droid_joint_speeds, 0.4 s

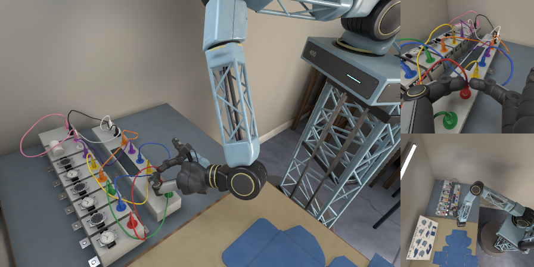R joints -3 80 37 105 49 -96 68, 735 176 83, 75 -53 -39, -57 -82 0, 6, tips 0 -16 158, 30 122 159, 0 14 160, -30 123 158. Torso joints 693. Base. Camera 756 662 612, -22 -76 -61, -97 21 9

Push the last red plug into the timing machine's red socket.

[-0.01, 0.02, -0.01, -0.02, -0.01, 0.00, 0.00, 1.00, 0.000, 0.009, -0.007, 0.000, 0.000, 0.000, 0.000, -0.017, -0.008, 0.000, 0.000, 0.000, 0.000, 0.000, 0.000, 0.000]
